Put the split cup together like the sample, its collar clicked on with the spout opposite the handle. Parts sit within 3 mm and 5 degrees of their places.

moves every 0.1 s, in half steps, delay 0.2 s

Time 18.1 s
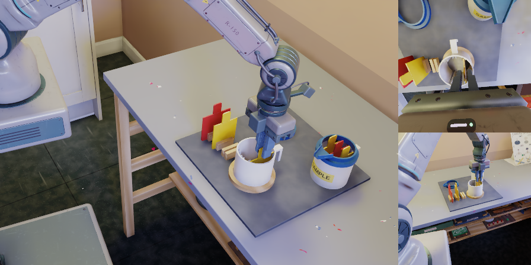C541 R548685456500600499555499416013e475579476

R474458540500500500504
R460476561
R449490578500498500508
R443498586
R443498586
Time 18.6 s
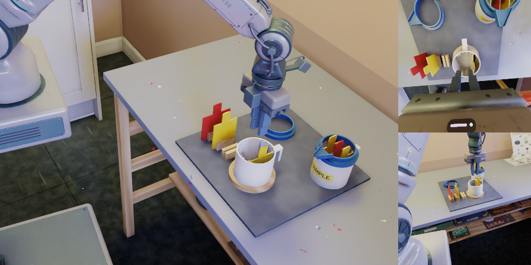C541 R541674466501600499555499416025e467568483

R448504576
R459514562
R476524539
R488530520
R497524506
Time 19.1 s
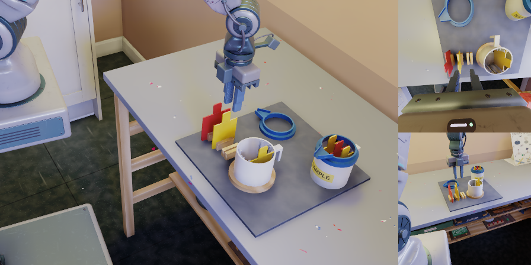C541 R528677486501600499555499417025e461561491

R498514501
hold
hold
hold
R500506500
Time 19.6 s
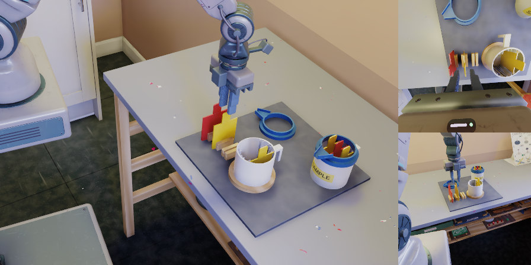C541 R528680487501600499555499417025e462563491

R500514500
R500526500
R499532498
R499532498
R500526500
R500516500
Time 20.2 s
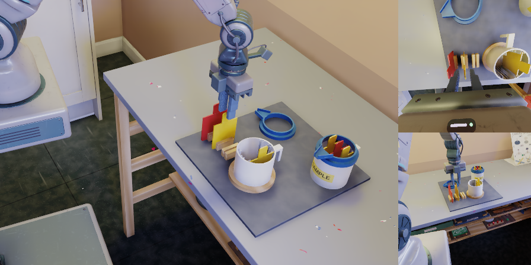C541 R528687487500600499555499417025e465566491

R500508500
hold
hold
R500500500500500500475
hold
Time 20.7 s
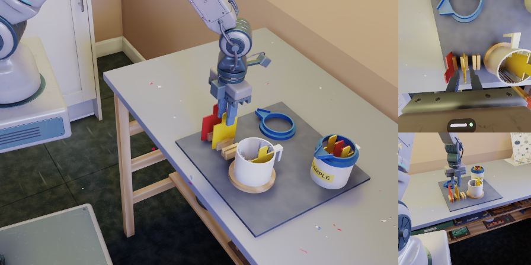C541 R528689487501600499555499417025e466567491

hold
hold
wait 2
R500488500
R500474500
R502458499
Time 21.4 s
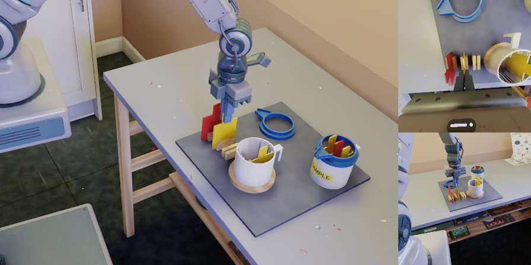C541 R528688487500600499555499417002e466566491

R503444494
R514432476
R526430456
R541436438
R547446428500502500500
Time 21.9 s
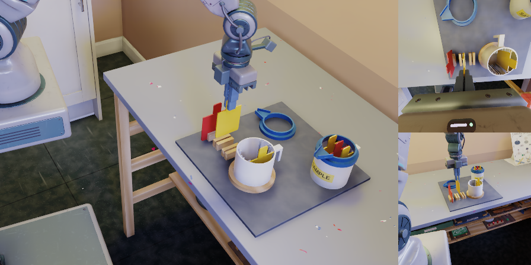C541 R532672480501600499555499417002e461561489

R545460432
R537472443
R526490460
R514504476
R506510490
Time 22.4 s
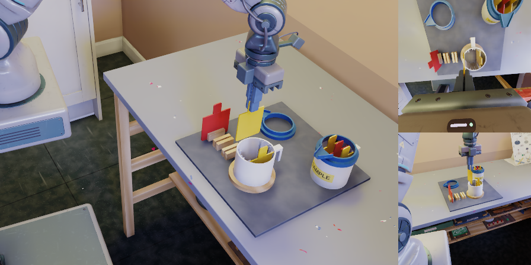C541 R541664466500600499555499416002e464564482

R503506496
R500502500
hold
hold
R500506500
R500512500
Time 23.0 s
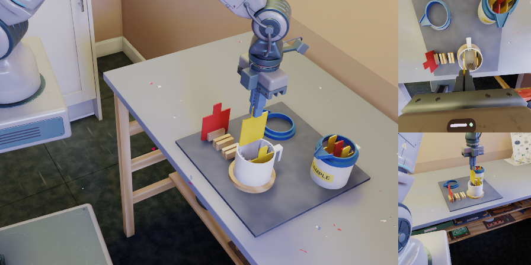C541 R541666465501600499555499416002e465566481

R500518500
R500522500
R500530500
R500538500
R500548500e519520506
